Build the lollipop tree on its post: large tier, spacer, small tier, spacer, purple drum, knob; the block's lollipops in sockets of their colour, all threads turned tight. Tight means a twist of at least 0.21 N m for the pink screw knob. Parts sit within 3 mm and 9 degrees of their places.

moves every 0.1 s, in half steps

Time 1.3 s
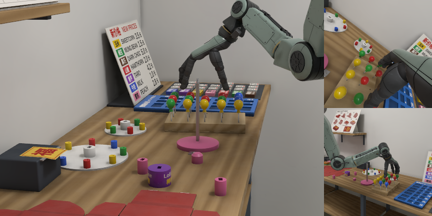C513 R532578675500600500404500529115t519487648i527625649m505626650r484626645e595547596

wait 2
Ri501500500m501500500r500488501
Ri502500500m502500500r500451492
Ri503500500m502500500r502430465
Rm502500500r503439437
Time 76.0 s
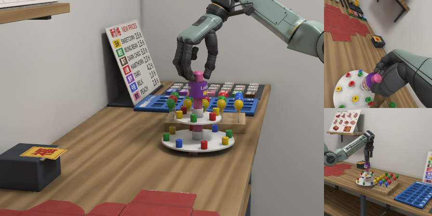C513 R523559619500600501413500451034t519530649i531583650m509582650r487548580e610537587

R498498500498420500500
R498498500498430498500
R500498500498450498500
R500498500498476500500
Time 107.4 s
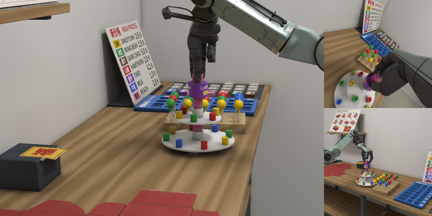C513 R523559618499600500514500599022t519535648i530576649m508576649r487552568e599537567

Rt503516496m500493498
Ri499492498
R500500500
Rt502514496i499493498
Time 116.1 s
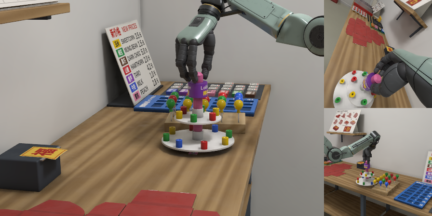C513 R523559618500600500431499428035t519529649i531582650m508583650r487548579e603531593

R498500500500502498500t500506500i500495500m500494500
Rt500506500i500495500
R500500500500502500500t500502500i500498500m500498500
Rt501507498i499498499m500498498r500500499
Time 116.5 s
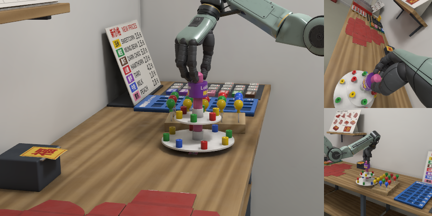C513 R523559619500600500430500429026t519533649i531577650m508578650r487548579e603531593

R500500500500506500500t501513496i499496498m500495497r500500497
R500500498500530500500t502515495i499495498m500494497r500500496
R500498498500554500500t502519494i499493498m500493497
R500498498500570500500t502522493i499491498m500492497r500500496
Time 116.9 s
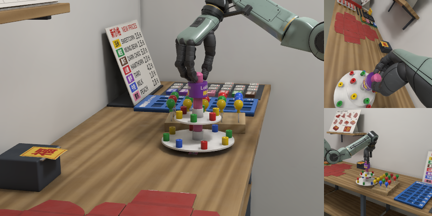C513 R523560619501600499416500446022t519536648i530577649m508576649r487548576e607535590

R498498498500578500500t503523493m500491497
R498498498502580500500t503523493i499490497m500490497r500500497
R498498498502580500500r500501497
R498498498502578500500t503521494r500501497
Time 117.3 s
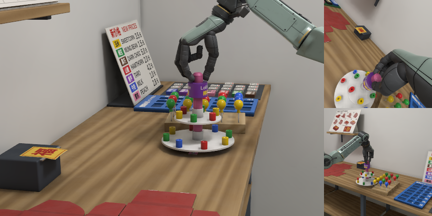C513 R523560619501600499400501504021t518536648i531576649m508576649r487548572e615542579

R498498498502574500500t503520494i498492498m499491497r500501497
R498498498502570500500t504519494i498493498m499492497r500501497
R498498498502548502500t504518495
R500498500502520502500t504517495i499494498m500493497r499502499
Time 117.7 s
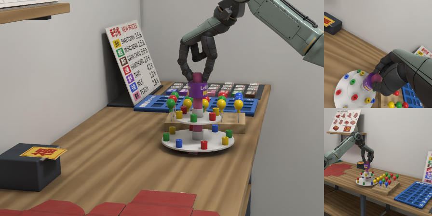C513 R523560618500600500413500550021t518536648i530576649m508576649r487550568e617545572

R500498500500506500500t505516496r499502499
hold
hold
Rt506526492i498489497m499488496
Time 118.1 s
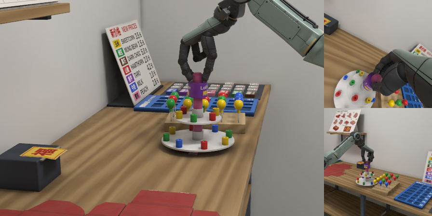C513 R523560618500600500414500552022t518536648i531576649m508577649r486552567e617545572

Rt506531488i498486495m499486494
R498498500500502500500t507533488i498485495m499484494
Ri498484495
R498498500500510500500
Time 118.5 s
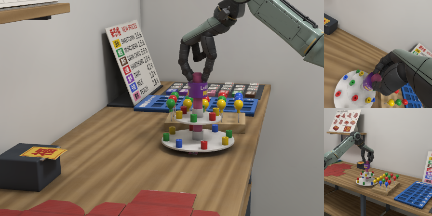C513 R523560618500600500415500553020t518536648i531575649m508576649r486552567e617545572

R498498500500522500500t507533487
R500498498500534500500
R500498498500546500500
R498498500500552500500
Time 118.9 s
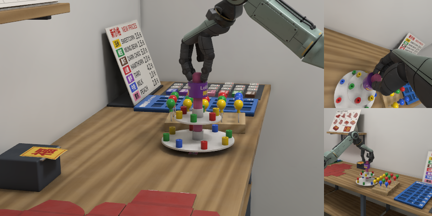C513 R523560618499600499434500575020t518536648i531575649m508576649r486552567e616545569

R498498500500552498500
R500498500500550498500
R500498500500552500500
R500498500500552500500
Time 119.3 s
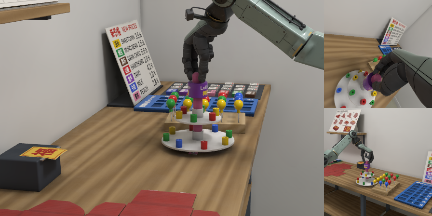C513 R522560618499600500467500594020t516537648i531574649m508576650r486552567e610543567

R500498500500552498500t510533487
R500498500500552498500
R500498500500552500500
R500498500500546500500t513533488m499483493
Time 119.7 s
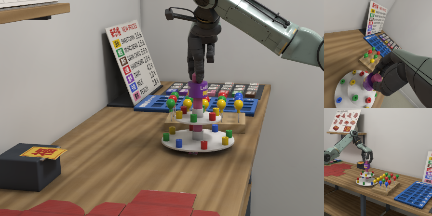C513 R522560618499600500505500600019t514537648i532574649m508576650r486552567e602539567

R502498500500536498500
R502498500500524498500
Rt515533487
R502498500498504500500
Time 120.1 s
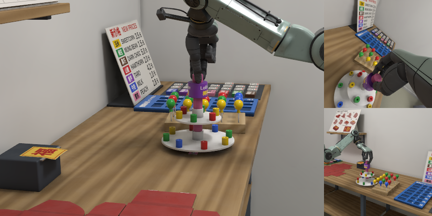C513 R522560618500600500519500598019t514537648i532574649m507576650r486552567e598536567

hold
Rt515531489m500484493
Rt508516496i498493498m500492497
R502500500t500500499i500501500m500500501
Rt500499500m500501500
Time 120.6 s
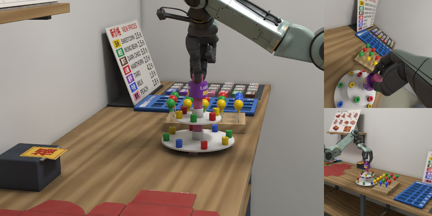C513 R522560618500600500519500598022t513535648i532575649m507577650r486552567e598536567

Ri500501500
Rt501500500i500501500m500501499
R500498500t501500500i500501500m500502500
R500496500500494500500t501495500i500505500m500505500r500499501
R500492500500486500500t504491500i499510500m500508500r500498506
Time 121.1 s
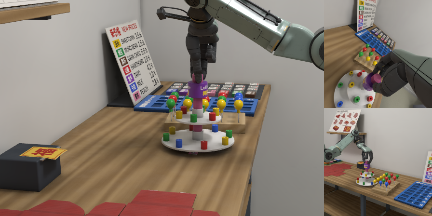C513 R522559618500600500518500598026t514533648i533578650m507580650r486552567e598536567

R500488500500478500500t505488500i499512500m501510500r501497508
R500484500500468500500t504492500i499508500r501497508
R500482500500464500500r500499506
R500480498500464500500i499501500m500501500r500500504
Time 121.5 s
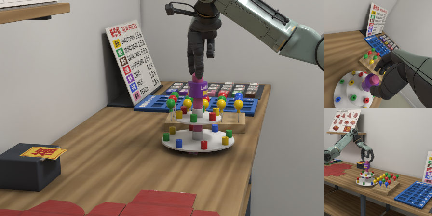C513 R522556618500600500495500600047t519523648i531589650m508589650r487548577e602538567

R500476502500474500500r500500503
R499472508
R492474525500494502500r500500501
R484482547500492500500
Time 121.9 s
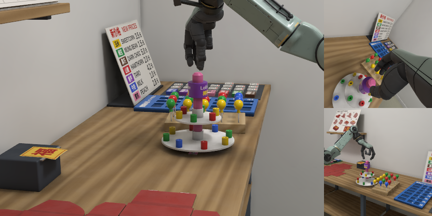C513 R522550621499600500482500598048t519522648i531589650m508590650r487548580e601538569

R479494571500486500500
R471508588500478500500
R471520596500472500500
R470526598500468502500
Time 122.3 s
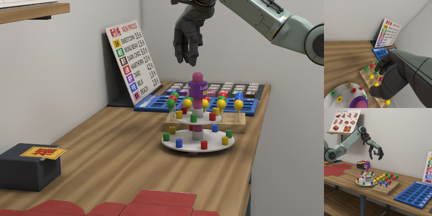C513 R516551639501600499467501594048t519522648i531589650m508590650r487548580e598534579

R471532596502466504500
R471538594502466502500
R471548590502468502500
R473558584502470504500
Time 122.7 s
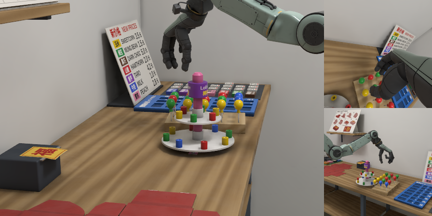C513 R509560660501600499444501583048t519522648i531589650m508590650r487548580e597528591

R479568567502474504500
R486574547502482502500
R492564525502490502500
R497544508
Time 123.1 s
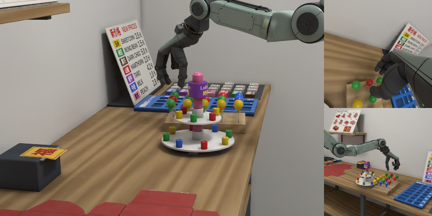C513 R506575672501600499432501573048t519522648i531589650m508590650r487548580e596523599

R500524500
hold
R500502500
hold
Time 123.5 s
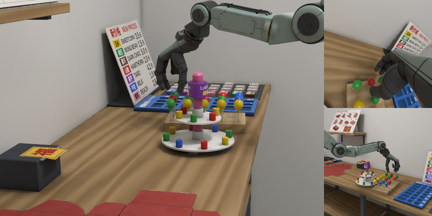C513 R506578672500600500432500573048t519522648i531589650m508590650r487548580e597524598

Rm500499500
R498506500t501503501i500497501m500496500
R498516500t501507501i500494501m500492500
R500526500t500510500i500490500m500490500
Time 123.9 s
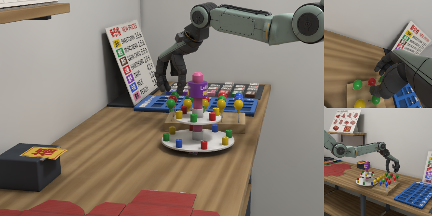C513 R506580672500600500432500573042t519525649i531587650m508586650r487548580e597524598

R500534500t500511500i500489500m500489500
R500532502t500505500m500495500
R500524502t500503500i500495500m500496500
R500514500t500499500m500499500
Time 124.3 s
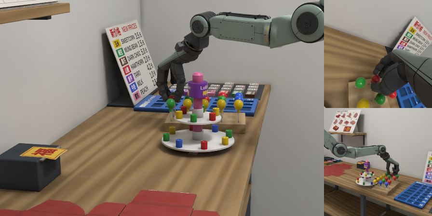C513 R506586672500600500432500573024t519534649i531576650m508577650r487548580e596523599

Rt501507498i500496498m500496498r500500498
Rt501514496i499493497m500493497r500500496
Rt501516496i499493498
Rt501514496m500493498r500500496
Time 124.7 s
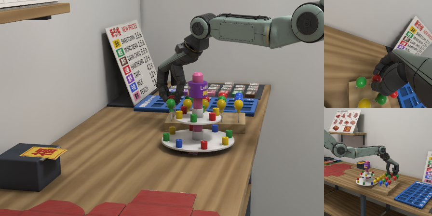C513 R506587672500600500432500573020t519536648i531574649m508575649r487548576e596523599

Rt501514496i499493498r500500497
R500496500r500500497
R500492500t501512497r500501497
R500482500t501511498i499494499m499494498r500501497
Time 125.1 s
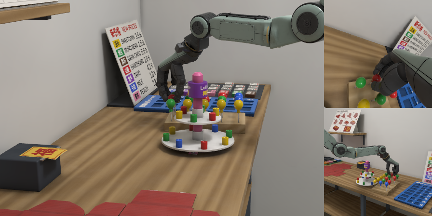C513 R506586672500600500432500573020t519536648i531574650m508575650r487549573e596523599

R500470500t501510498i499495499r500501497
R500464500m500495498r500501497
R500466498t501509498i499496499r500501497
R500478498t501507498i499497499m500497499r500501498
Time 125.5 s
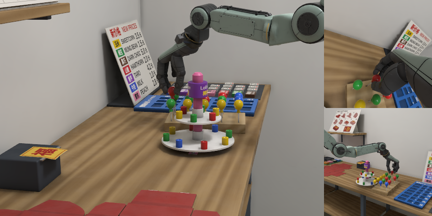C513 R506580672500600500432500573020t519535649i531574650m508575650r487550569e597524598

R500490500t501505499r500502499
Ri500498499m500498499r500501500
Rt500504499r500500501
Rt500505498
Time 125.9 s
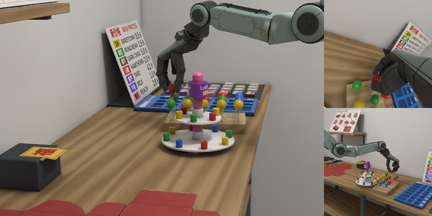C513 R506578672500600500432500573021t520535649i531574650m508575650r487551568e597523599

R500488500t500506498i499497499m500497499
R500472498t501508498
R497448490500496500500t501510498i499495499m500495498r500500499
R490428477500490500500t501513497i499494499m500494498
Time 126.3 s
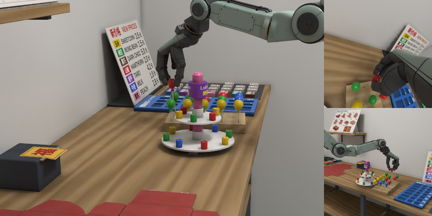C513 R505572671500600500431500572021t520535648i531574650m508575650r487551569e596523598

R483424459500486498500i499494498r500501499
R475434438500482498500i499493498
R468452419498478500500t501510498i499494498
R465472409498476500500i499495499
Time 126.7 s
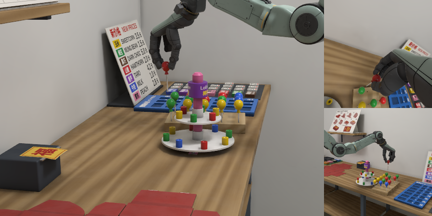C513 R500557658500600500422500562020t519535648i531574650m508575650r487552568e594524595

R465486403500474500500t501509498m499495498
R470492399500472498500
R484496396498470498500t501508498i500496499m500496499
R500496396498470500500t501507499
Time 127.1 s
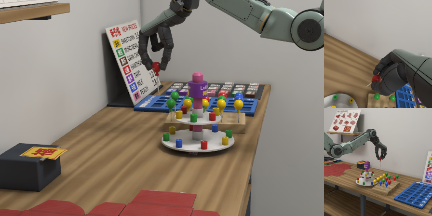C513 R494555636500600501410500544020t520535648i531574650m508575650r487552568e593527587

R524498402498470500500i500497499m500497499
R543498409498470500500t501506499
R559498416498470500500t500505499i499498499r500499501
R572498425498470500500t500504499m500498499r500499502
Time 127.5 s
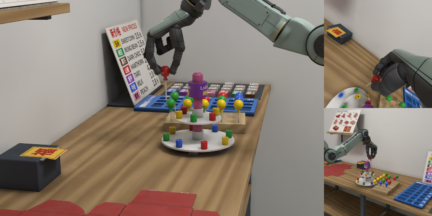C513 R502554615500600501403499523021t520535649i531574650m508575650r487552568e602536578

R579506434498472498500t500503499r500499503
R581518438498476498500i500498500r500499503
R574536446496478498500t500505499
R564556455496480498500t501507498i500497499m500497499
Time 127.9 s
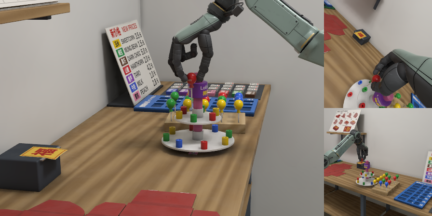C513 R519558601500600501400499503021t520534649i531574650m508575650r487550571e616544571

R545570467498484498500r500500499
R527578482498490498500t501507498i499496499m500496499r500501498
R513568491498494500500t500508499
R504546498t500510498i499495499m500495498r500501498
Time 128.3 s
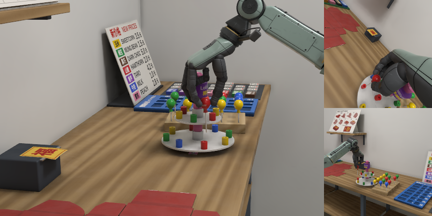C513 R526574596500600500400500494021t520535648i531574650m508574650r487551570e627549566

R502524500500500500500
Rt501508498i499496499r500500498
Rt501506499i499497499m500497499r500500499
Rt501505499r500500501
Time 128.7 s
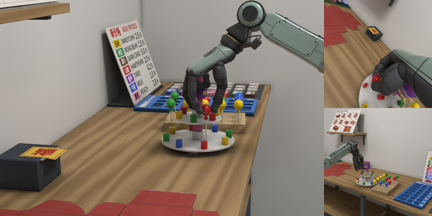C513 R526577596500600500400500494020t520535649i531574650m508574650r487551568e628549566

Rt500504499i500498499m500498499r500499502
R498500502498500502500r500499503
R496502506492500503500r500499503
R496508506492500503500t501506499r500499503
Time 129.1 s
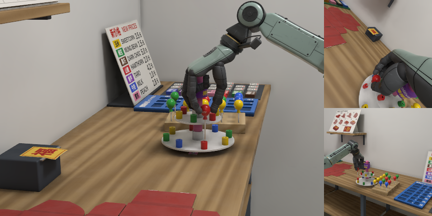C513 R526577596499600498400499494021t520534649i531574650m508575650r487550570e628549566

R498516504494500502500t501507498m500497499r500500501
R500522502t501508498i499497499m500496499r500500499
R502524500r500501497
R506522500i499496499
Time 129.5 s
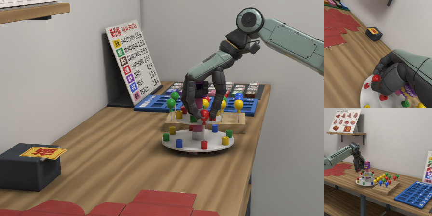C513 R526581596498600494400498494021t520535648i531574650m508575650r487550571e629549566

R508514501t501509498i499495499r500501498
R506506500r500501498
hold
R502502500
